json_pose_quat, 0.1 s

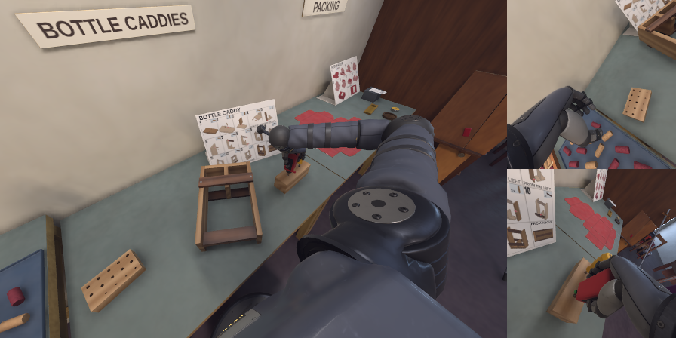R 415 -509 160, -1 -5 -100, 10 -99 5, 35, tips 2 22 122, 22 70 125, 5 74 126, -13 76 122, -28 88 110. L 470 359 313, 0 0 -100, -88 48 0, 38, tips 15 -20 125, 21 -74 125, 4 -73 125, -13 -74 121, -28 -76 109. Base. Head -40 47. Camera 111 -51 672, 52 -44 -73, -64 -76 0
{"right": {"position": [0.415, -0.509, 0.160], "rotation": [0.023, 0.999, 0.048, -0.007], "gripper": 0.035, "thumb": [0.002, 0.022, 0.122], "index": [0.022, 0.070, 0.125], "middle": [0.005, 0.074, 0.126], "ring": [-0.013, 0.076, 0.122], "little": [-0.028, 0.088, 0.110]}, "left": {"position": [0.470, 0.359, 0.313], "rotation": [0.001, -0.510, 0.860, -0.001], "gripper": 0.038, "thumb": [0.015, -0.020, 0.125], "index": [0.021, -0.074, 0.125], "middle": [0.004, -0.073, 0.125], "ring": [-0.013, -0.074, 0.121], "little": [-0.028, -0.076, 0.109]}, "base": [0.000, 0.000, 0.000], "head": [-0.701, 0.820]}

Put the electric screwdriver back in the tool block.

{"right": {"position": [0.414, -0.509, 0.159], "rotation": [0.022, 0.999, 0.048, -0.008], "gripper": 0.038, "thumb": [0.002, 0.020, 0.122], "index": [0.022, 0.072, 0.125], "middle": [0.005, 0.077, 0.126], "ring": [-0.013, 0.078, 0.122], "little": [-0.028, 0.090, 0.109]}}
